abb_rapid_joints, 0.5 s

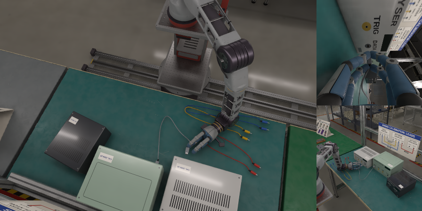R joints -41 89 77 75 -86 -13, 805 221 54, 83 -56 0, 0 -1 100, 0, tips 18 -2 147, 18 7 148, -18 8 146, -18 -7 148. Torso joints 564. Base. Camera 1059 192 1092, -37 -17 -91, -31 95 -6
MoveAbsJ [-40.9,89.1,77.3,75.4,-86.3,-12.9], vmax, fine, tool0;
g_MoveTo 0.0;
Set_thumb [18.4,-1.9,147.0];
Set_index [18.4,6.6,148.5];
Set_middle [-18.4,8.2,146.3];
Set_ring [-18.4,-7.3,147.6];
Set_torso [563.8];
Set_base [0.0,0.0,0.0];

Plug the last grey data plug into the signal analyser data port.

MoveAbsJ [-40.3,89.2,76.5,74.6,-85.5,-13.3], vmax, fine, tool0;
Set_thumb [18.4,34.4,118.1];
Set_index [18.4,-44.7,101.6];
Set_middle [-18.4,-38.1,106.7];
Set_ring [-18.4,41.8,104.1];
Set_base [0.1,0.1,0.0];
